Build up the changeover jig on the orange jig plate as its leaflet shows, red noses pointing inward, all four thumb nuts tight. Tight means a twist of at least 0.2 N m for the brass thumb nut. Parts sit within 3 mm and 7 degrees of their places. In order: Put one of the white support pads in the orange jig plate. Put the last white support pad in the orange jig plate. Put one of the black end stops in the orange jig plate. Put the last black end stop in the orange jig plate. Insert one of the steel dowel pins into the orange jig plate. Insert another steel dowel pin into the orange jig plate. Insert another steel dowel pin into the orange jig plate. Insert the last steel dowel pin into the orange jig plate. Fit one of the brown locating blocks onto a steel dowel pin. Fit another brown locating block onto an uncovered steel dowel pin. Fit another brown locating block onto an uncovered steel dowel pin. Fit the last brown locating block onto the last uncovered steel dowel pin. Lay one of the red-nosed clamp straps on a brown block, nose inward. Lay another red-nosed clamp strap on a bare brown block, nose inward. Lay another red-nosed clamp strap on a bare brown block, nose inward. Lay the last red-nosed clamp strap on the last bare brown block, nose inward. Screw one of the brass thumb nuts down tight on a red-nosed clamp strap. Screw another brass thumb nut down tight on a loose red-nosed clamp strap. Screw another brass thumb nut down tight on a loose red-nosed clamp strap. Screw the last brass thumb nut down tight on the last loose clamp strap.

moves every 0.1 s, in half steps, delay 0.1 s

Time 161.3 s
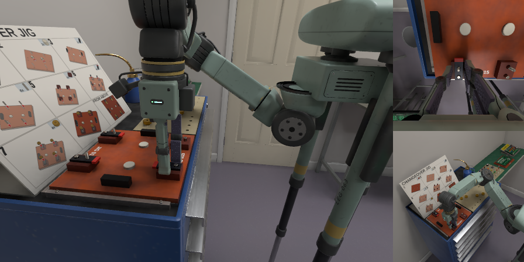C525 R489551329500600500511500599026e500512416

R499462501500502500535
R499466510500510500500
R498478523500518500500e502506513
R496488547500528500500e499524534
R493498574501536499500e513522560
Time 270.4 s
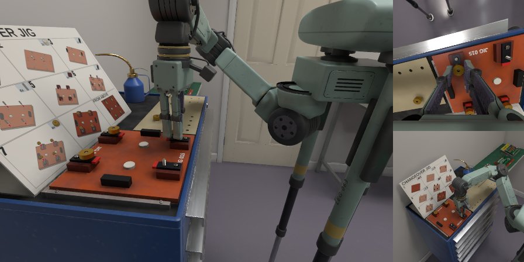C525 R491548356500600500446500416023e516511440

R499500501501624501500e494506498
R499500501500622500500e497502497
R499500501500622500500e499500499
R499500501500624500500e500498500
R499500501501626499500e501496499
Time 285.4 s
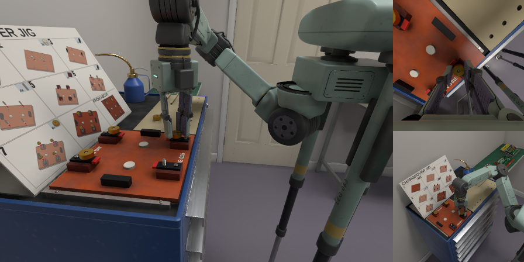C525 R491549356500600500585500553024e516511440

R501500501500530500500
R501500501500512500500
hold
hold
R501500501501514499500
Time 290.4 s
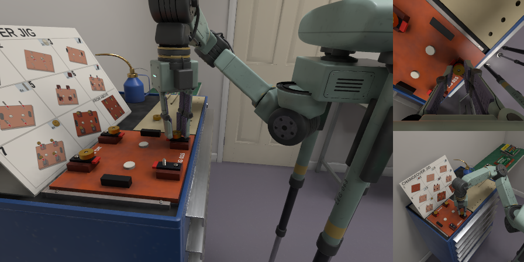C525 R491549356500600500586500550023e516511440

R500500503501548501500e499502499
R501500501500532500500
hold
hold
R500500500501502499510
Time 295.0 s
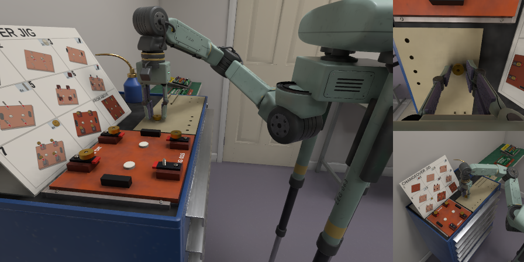C525 R472556399500600500401500510033e530525460

R500500500500500500481
hold
hold
hold
hold
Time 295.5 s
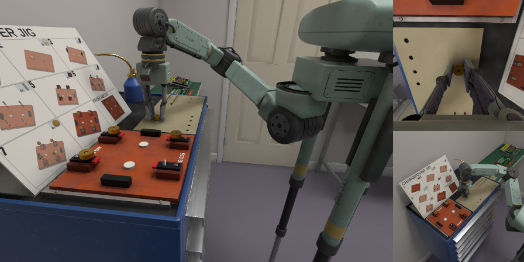C525 R472556399500600500401500511024e530525460

hold
hold
hold
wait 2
R500492500
R500484500500498500500
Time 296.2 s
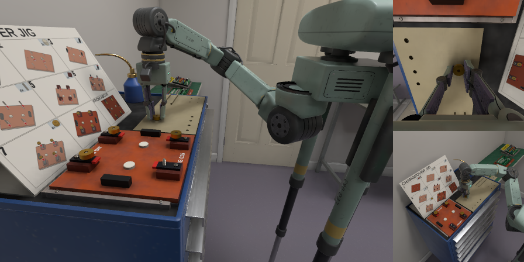C525 R472555399500600500401500511023e531525460

R502468491500488500500
R505456480500476500500
R508448461500454500500e491458474
R512452444500434500500e481460467
R518460422500412500500e455486460
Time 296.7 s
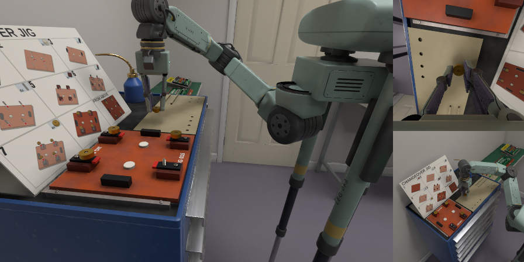C525 R473545393500600500401500485023e527518455

R520476411500398500500e441502455
R521490404500390500500e448492451
R524496401500388500500e444498445
R524500401500390500500e440508441
R523502402499388499500e447500436
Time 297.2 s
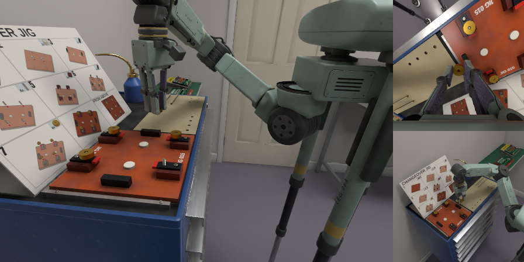C525 R479540371500600501447500415023e515517444

R523500402499390499500e448502432
R523498402499390499500e445508424
R523500402499388499500e456498423
R523502405500392500500e461500420
R519508418499404501500e460516427
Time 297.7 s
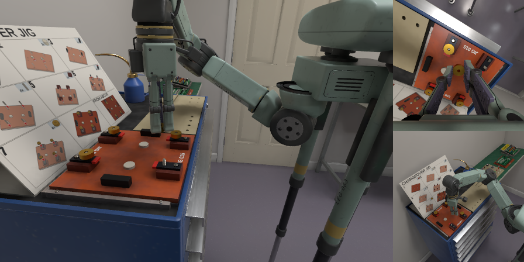C525 R484541345501600501545500411023e501517425

R515514435497420500500
R509514460499446499500
R506510478500466500500
R502504491499484501500
R500502497499494501500
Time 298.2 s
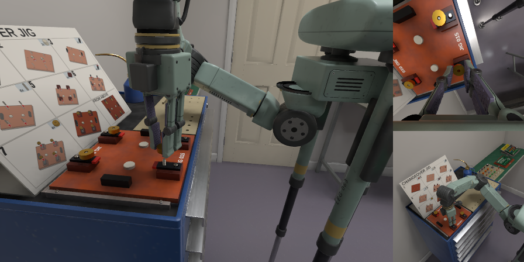C525 R488543330500600501590500456023e493522410

hold
hold
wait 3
R500504500
R500510500
R500512500
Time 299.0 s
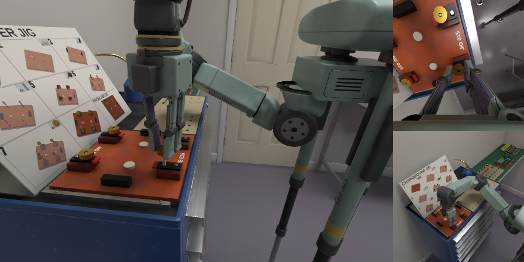C525 R488544329500600500591500458023e493523410

R500510500
R500508500
R500508500
R500508500
R500508500
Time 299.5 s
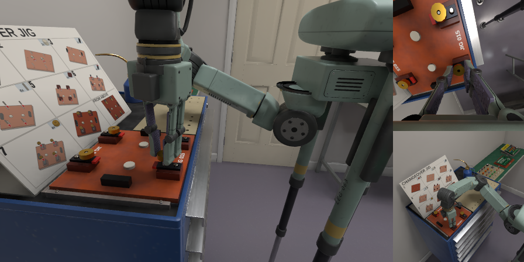C525 R488547329500600500591500458023e492524411

R500508500
R500506500
hold
hold
R500502500500550500500
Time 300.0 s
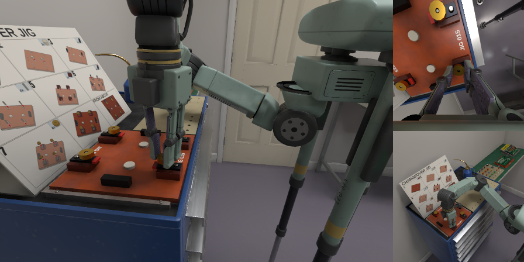C525 R488548329500600500591500458023e492525411

R500502500500600500500
R500502500500620500500e532446521
R500502500500620500500
R500502500500622500500e529456512
R500502500500624500500e517474507
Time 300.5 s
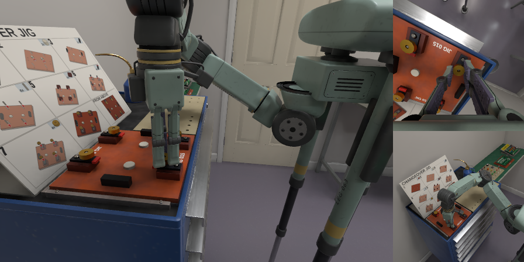C525 R488548329500600500511500401023e499513415

R499502501500622500500e506494502
R499502501500622500500e497506500
R499502501500622500500e497506500
R499502501500624500500e501496501
R499502501500622500500e501498501
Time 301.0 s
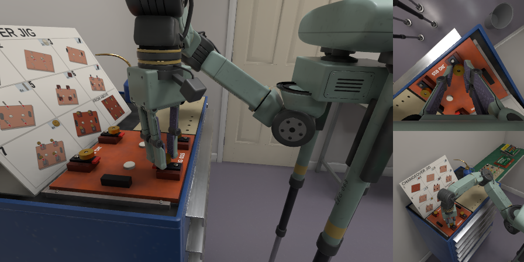C525 R488548329500600500416500446023e500512415

R499502501500624500500e500500500
R499502501500624500500e497506500
R499502501500622500500e501498501
R499502501500622500500e500500500
R499502504500622500500e499502501
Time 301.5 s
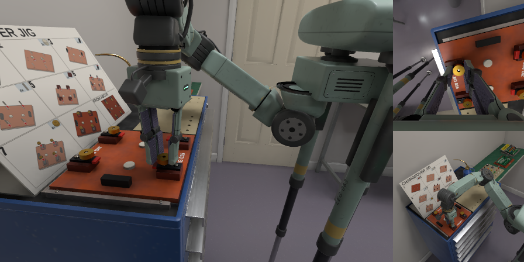C525 R488548329500600500410500544023e500511415

R499502504501620499500e496506499
R500502503501624499500e500500500
R500502503500622500500e500502500
R500500503500622500500e500502500
R500500503501620499500e496506499
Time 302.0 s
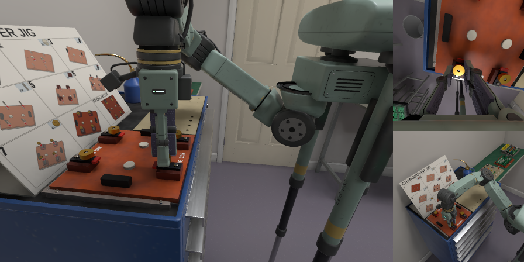C525 R488548329500600500512501599023e500512415

R500500503501620499500e500500500
R500500503501620499500e500500500
R500500503500616500500e509486502
R501500501500572500500
hold
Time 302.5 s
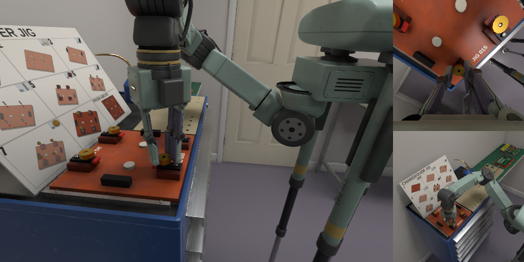C525 R488548329500600500588501548023e501511416

hold
hold
R501500501501498499510
R501500501501490499509
R501500501500448500500
R500500500500404500500
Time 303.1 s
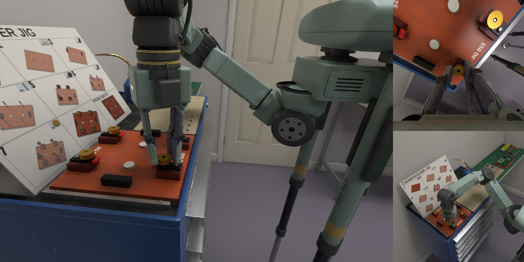C525 R488548329500600500589500546027e501510416

R500502500500384500500e462558485
R500502500500378500500
R500500500500380500500e484528491
R500500500500378500500e498504496
R500500500500378500500e500500497
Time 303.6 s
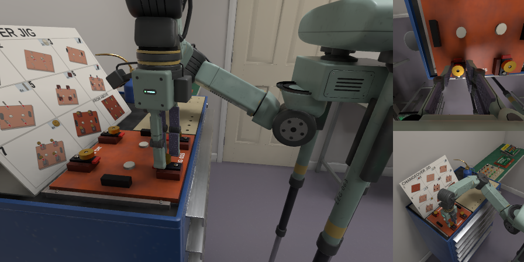C525 R488548329500600500497500600032e494521413

R500500500500380500500e500500500
R500500500500378500500e503494503
R500500500500376500500e501498501
R500500500500378500500e499502499
R500500500500378500500e501498501
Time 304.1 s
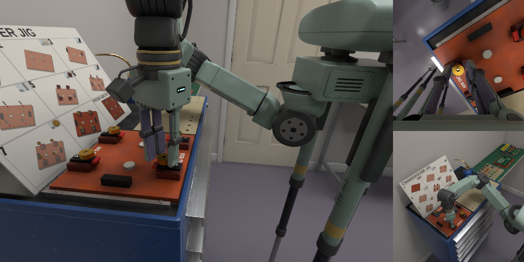C525 R488548329500600500414500550032e494521413

R500500500500380500500e501496501
R500500500500380500500e499504499
R500500500500378500500e499504499
R500500500500380500500e499504499
R500498500500380500500e499502499
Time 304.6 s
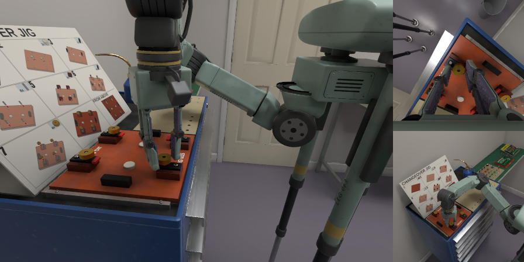C525 R488548329500600500418500443032e494521413

R500500500500378500500e501496501
R500500500500378500500e501496501
R500500500500378500500e499502499
R500500500500380500500e500500500
R500500500500380500500e503494503
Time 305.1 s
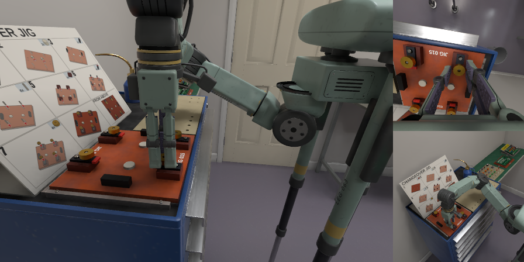C525 R488548329500600500515500401032e494521413

R500500500500378500500e499504499
R500500500500386500482
R500500500500426500500
R500500497
hold
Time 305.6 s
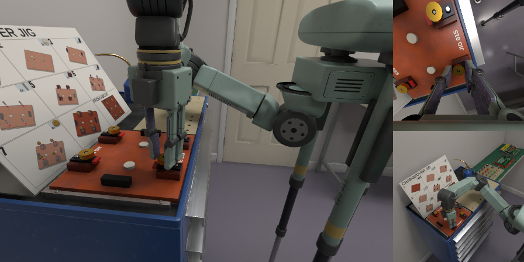C525 R488548329500600500590500457025e492525411

R500500500500500500500
hold
R500500500500508500500
R500500500500550500500
R500500500500596500500e524454516
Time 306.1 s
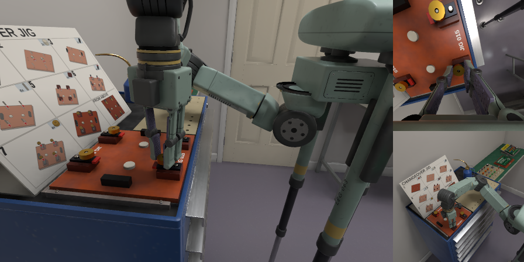C525 R488548329500600500590500457023e492525411

R500500500500618500500
R500500500500622500500
R499500499500620500500e529456510
R499500499500622500500e516478503
R499500499500624500500e504494501
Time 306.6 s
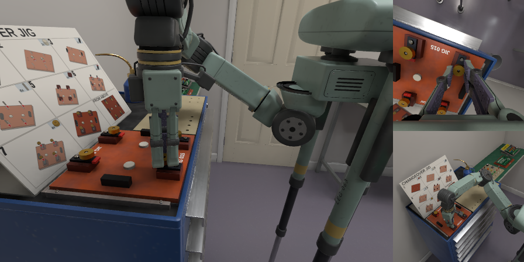C525 R488548329500600500512500401023e499512415

R500500500500622500500e499502499
R499500501500620500500e500500500
R499498501500622500500e499502499
R499498501500620500500e500500500
R499498501500622500500e499502499
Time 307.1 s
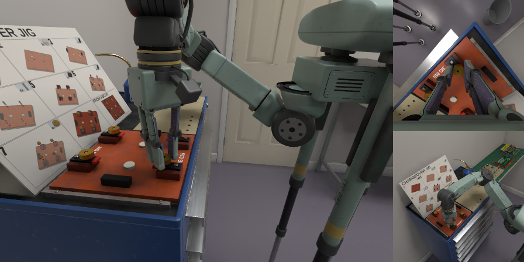C525 R488548329500600500416500446023e500512415

R499498501500624500500e500498500
R499498501500622500500e499500499
R500498503500620500500e501498499
R500498503501620499500e499502499
R500498503501622499500e500500500
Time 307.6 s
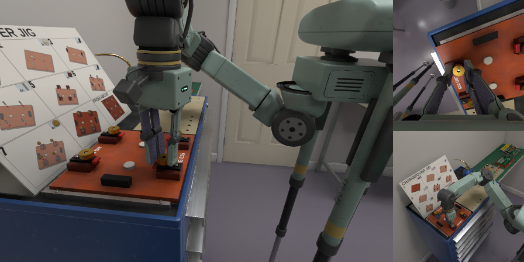C525 R488548329500600500422500563023e500512415

R501498501500620500500e500500500
R501498501500620500500e500500500
R501498501500622500500e499502499
R501498501500622500500e500500500
R501498501500622500500e504494501
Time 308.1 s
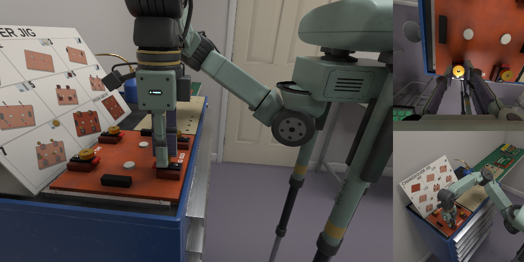C525 R488548329499600500523500597023e500512415

R501498501500620500500e503496500
R501498501500614500500e510486504
R501498501500572500500
R501498499500528500500
hold
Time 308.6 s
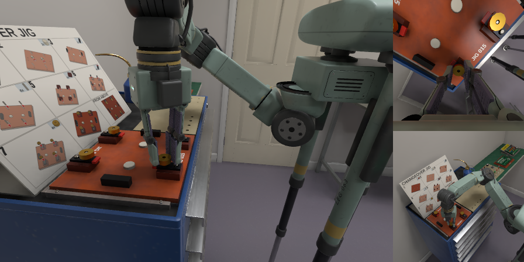C525 R488548329500600500589500545023e502509416

hold
R500498500500498500510
R500498500500490500509
R501498499500448500500
R500500500499404499500
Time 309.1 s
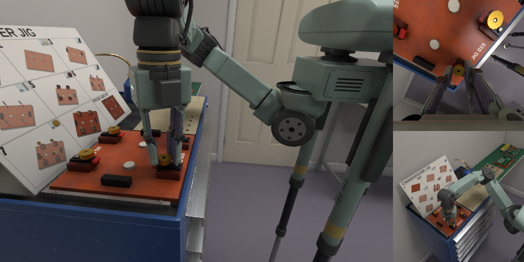C525 R488548329499600500587500550031e501511415

R500502500500382500500e462558488
R500502500500378500500
R500500500500380500500e484528488
R500500500500378500500e499504499
R501500501501378501500e497504495
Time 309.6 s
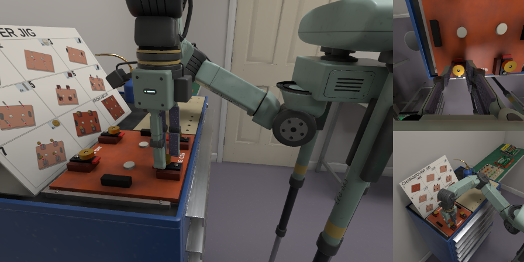C525 R488548329500600499508501600032e494521413

R500500500501378501500e497504497
R500500500500382500500e500500500
R500498500500378500500e499502499
R500500500500376500500e500498500
R500502500500380500500e503494503
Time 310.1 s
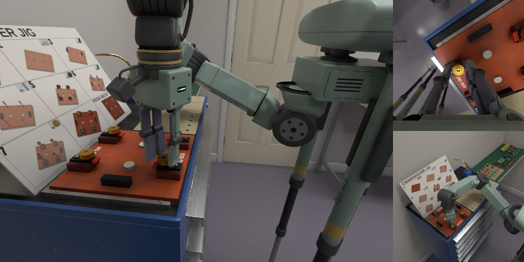C525 R488548329500600500408500540032e494521412

R500500500500380500500e500500500
R500500500500380500500e500502497
R500500500500378500500e503496500
R500500500500380500500e500498500
R500498500500378500500e499500499
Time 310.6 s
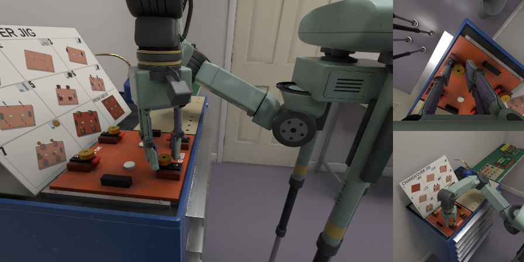C525 R488548329500600500424500435032e494521413

R500500500500376500500e501496501
R500500500500380500500e499504499
R500500500500382500500e497506497
R500500500500378500500e500500500
R500500500500378500500e500498500
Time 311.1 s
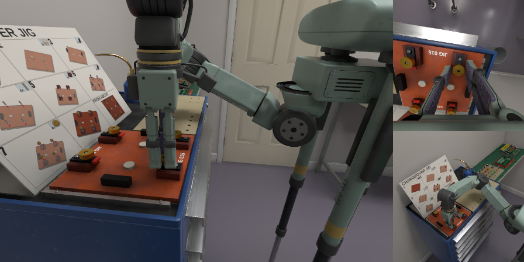C525 R488548329500600500515500401032e494522412

R500500500500378500500e499502499
R500500500500386500482
R500500500500428500500
R500502500
R500502500
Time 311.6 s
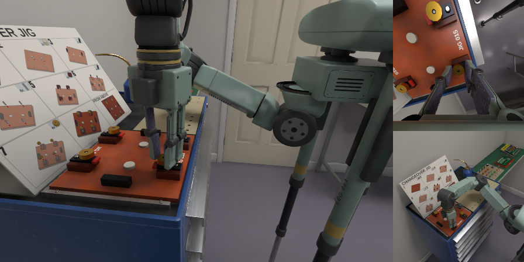C525 R488548329500600500590500457024e492525411

hold
hold
R500502500500508500500
R500502500500550500500e515474510
R500502500500596500500
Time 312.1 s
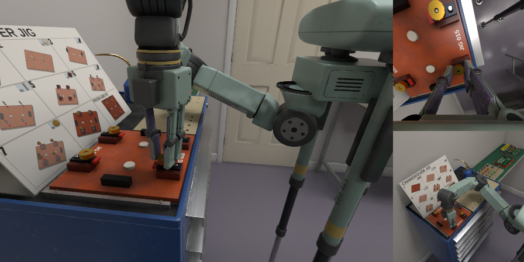C525 R488548329500600500588500453023e493523412

R500502500500618500500
R500502500500622500500
R500502500500620500500e525462509
R500502500500622500500e514476505
R500502500500622500500e503494500
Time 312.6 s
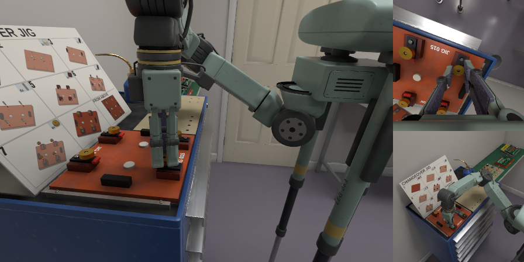C525 R488548329500600499511499401023e499513415

R500502500501620499500e497502497
R500502500501622499500e497506497
R500502500500620500500e501500499
R500500500500620500500e503494500
R500500500501620499500e500498500
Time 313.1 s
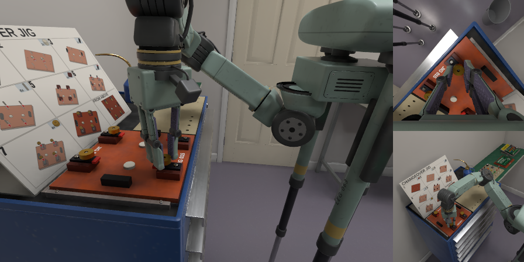C525 R488548329500600500410500456023e500512415

R500500500501624499500e494506498
R501500501501622499500e499504499
R501500501500622500500e503496500
R501500501500624500500e500500500
R501500501500624500500e496506499
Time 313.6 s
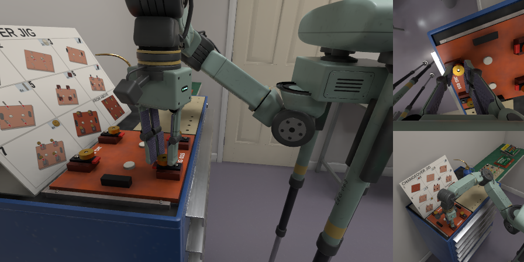C525 R488548329500600500421500562023e500512415

R501500501500624500500e500502500
R501500501500622500500e503496503
R501500501500620500500e500498500
R501500501500622500500e496506499
R500500500500620500500e500502500
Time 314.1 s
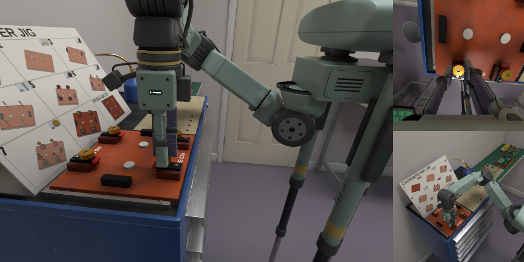C525 R488548329500600500512500599023e500512415

R500500500500620500500e504494501
R500500500500614500500
R500500500500570500500e514478505
R500500500500526500500
hold
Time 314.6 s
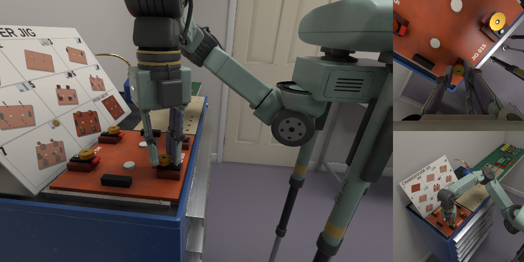C525 R488548329500600500589500547023e502509416

hold
R500500500500500500510
R500500500500490500509
R500500500500448500500
R500500500500404500500
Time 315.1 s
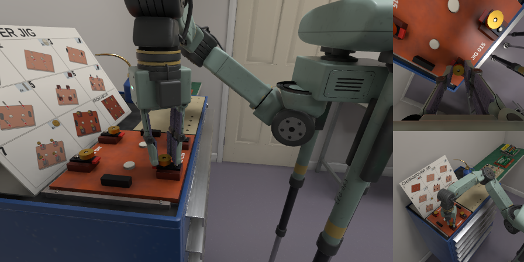C525 R488548329500600500586500551031e501510415

R500500500500384500500e464558486
R501500499500378500500
R500502500500380500500e480534490
R500500500500380500500e493512496
R500500500500380500500e497504497
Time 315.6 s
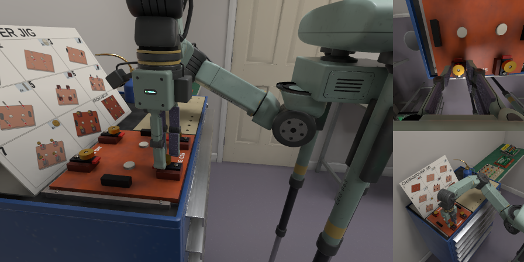C525 R488548329500600500496500600032e494521413

R500500500500378500500e503496500
R500500500500380500500e503494500
R500500500500378500500e499500499
R500500500500376500500e500498500
R500500500500380500500e503496503
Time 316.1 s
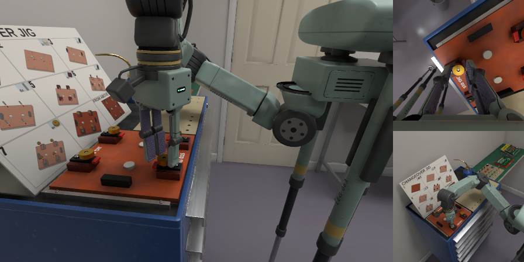C525 R488548329500600500413500550032e494521413

R501500501500380500500e500500500
R500500500500380500500e500500500
R500500500500378500500e499504499
R500500500500378500500e497506497
R500500500500380500500e500500500
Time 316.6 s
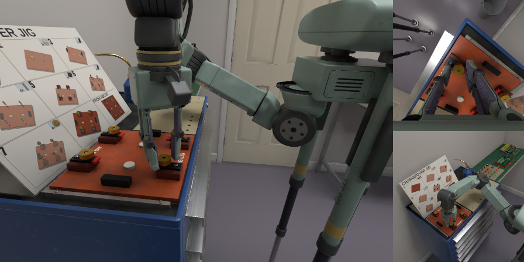C525 R488548329500600500418500443032e494521413

R500500500500380500500e503494503
R500500500500380500500e500500500
R500500500500378500500e499502499
R500500500500378500500e501496501
R500500500500376500500e500500500
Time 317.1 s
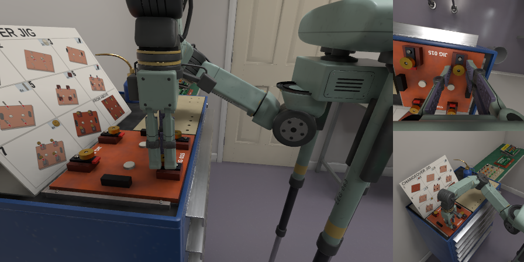C525 R488548329500600500514500401032e494521413

R500500500500380500500e499502499
R500500500500386500482
R500500500500426500500
hold
R500502500
